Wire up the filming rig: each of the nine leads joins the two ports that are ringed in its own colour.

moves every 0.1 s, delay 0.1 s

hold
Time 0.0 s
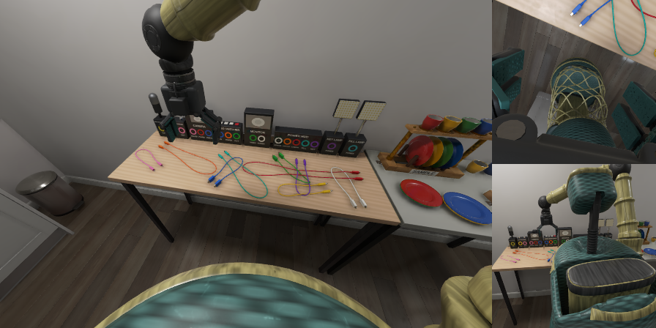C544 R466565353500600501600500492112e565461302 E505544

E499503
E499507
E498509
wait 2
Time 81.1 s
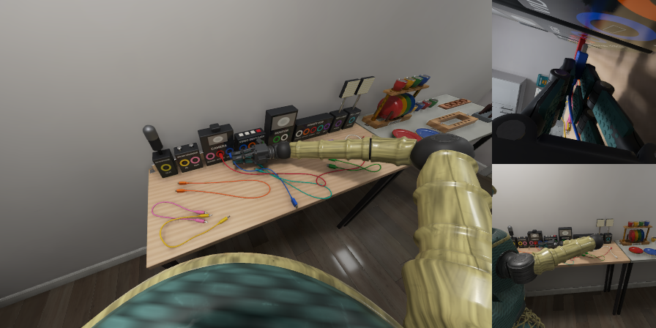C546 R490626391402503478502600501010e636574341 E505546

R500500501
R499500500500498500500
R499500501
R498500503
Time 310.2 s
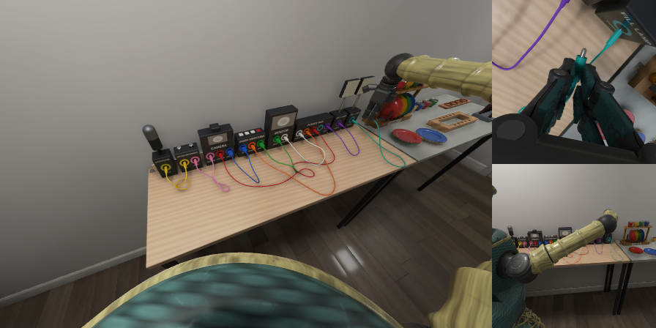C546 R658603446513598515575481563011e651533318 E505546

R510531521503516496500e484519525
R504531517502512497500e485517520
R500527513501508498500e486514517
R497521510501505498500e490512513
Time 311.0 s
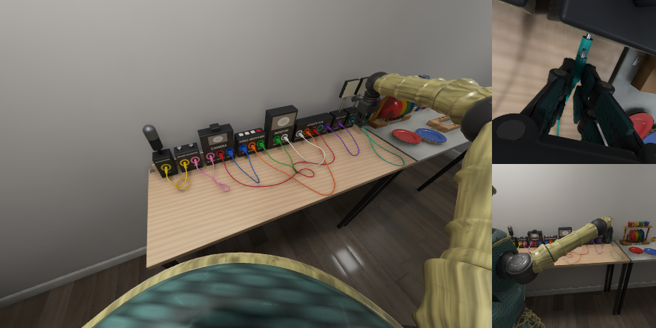C545 R663621460523596514589473537011e640544335 E505546

R497506506499500500500
R498506504
hold
hold
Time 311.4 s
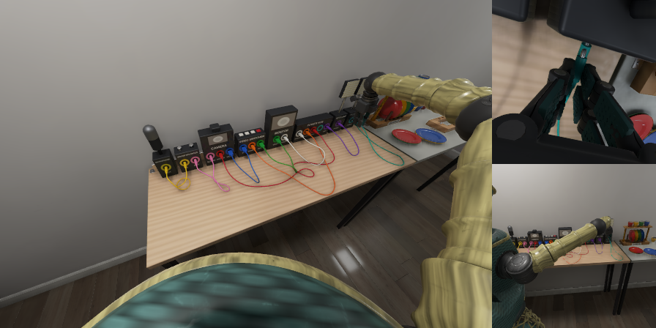C545 R662621462523596514589473536011e638544336 E505546

R499506504
R500507504
R500508504
R500508505
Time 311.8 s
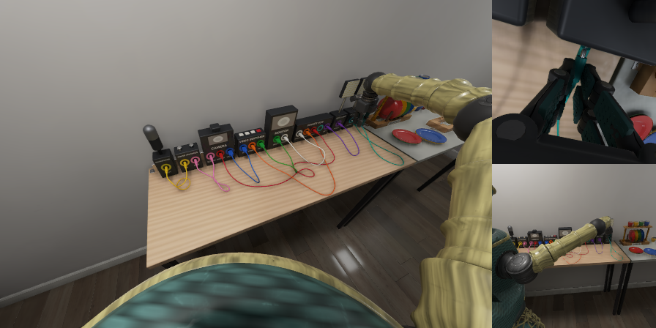C545 R662622462523596514589474537011e638545336 E505546

R501509505
R501509506
hold
R500509506
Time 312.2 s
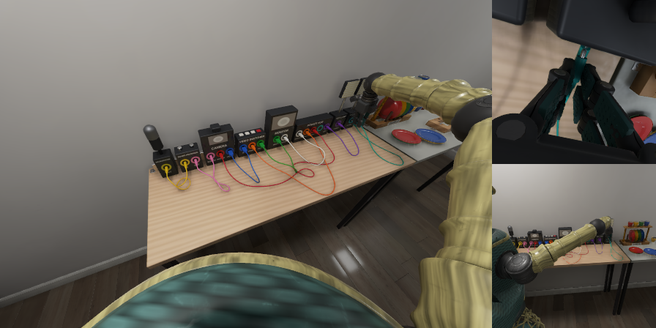C545 R662622463522596514589474537011e638546337 E505546

hold
hold
R500505504
R500501501
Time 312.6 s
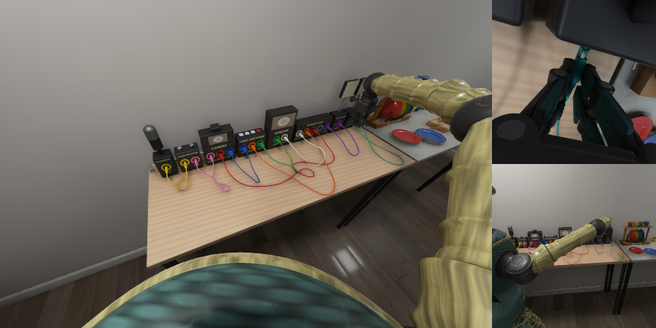C545 R662622463523596514589474537011e637546337 E505546

R501496497
R503490492
R503484489
R502483489
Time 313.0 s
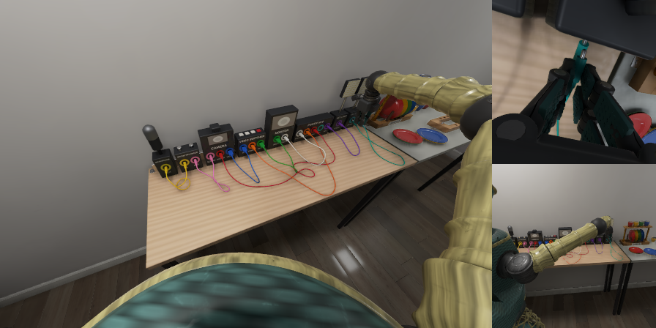C546 R663619460523596514589473537011e639543334 E505546

R501488492
R501492495
R500496497
hold
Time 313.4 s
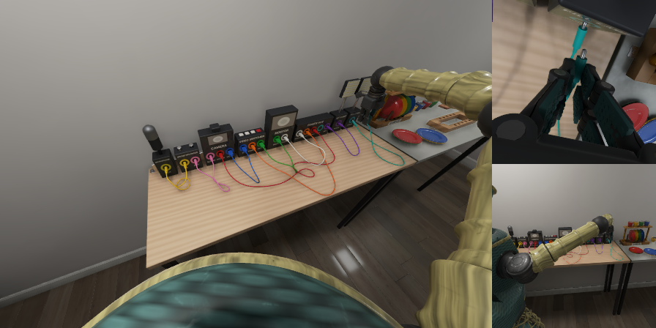C546 R664615457523596514589474537011e641539331 E505546

hold
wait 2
R500499499
R500497498
R500495497
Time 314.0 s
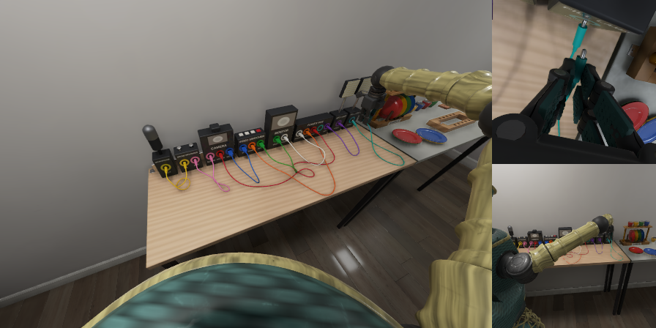C546 R664615457523596514589474537011e641539330 E505546

R501492496
R500489495e505497494
R498485494
R495482493
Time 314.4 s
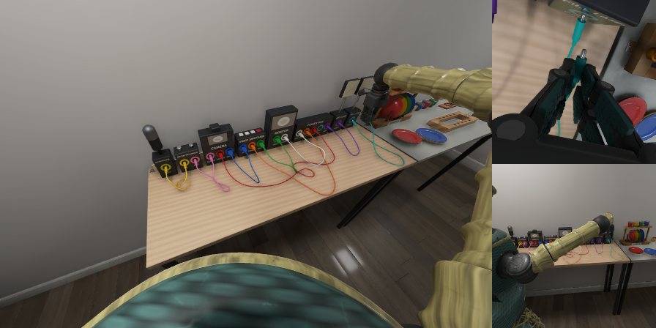C546 R664611455523596514589473537011e643537328 E505546

R488479492499500501500
R480478490
R471481488498500502500
R463486486497500503500e501487493
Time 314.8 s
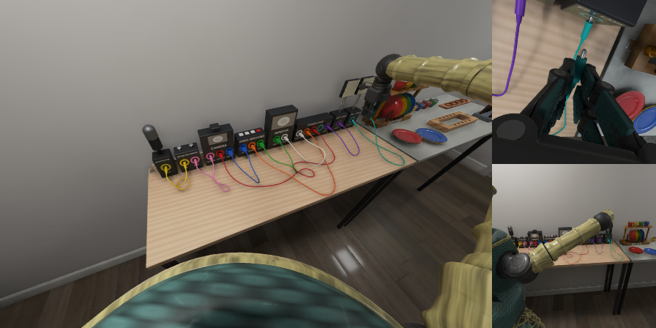C546 R658602451522597513589475537011e644531325 E505546

R455490485496500504500e500489494
R450495483495501505500e498491497
R446498482494501507500e497493499
R445503482493500507500e496496502
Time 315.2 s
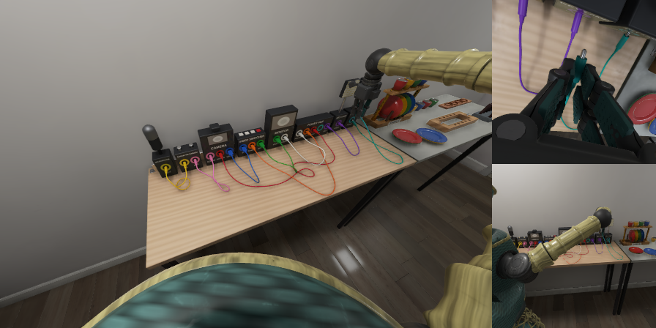C546 R638599444516598507591482537011e644525322 E505546

R450509484494500507500
R457515487494501507500
R466522490495501506500
R474528494496500504500e498512508
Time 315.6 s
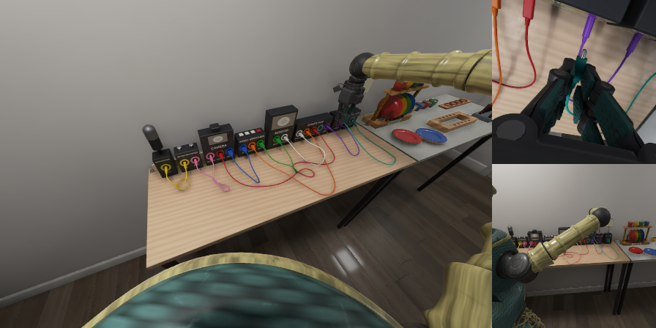C546 R618604437507600499592494538011e643524323 E505546

R481531498497500503500e499516509
R486530502
R492526505
R495520507500500501500
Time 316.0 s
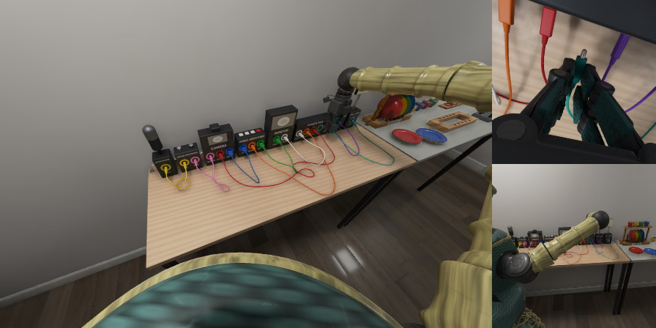C546 R611617437503600495593499538011e641530327 E505546

R496513507
R496507507
R497503505
R498501503
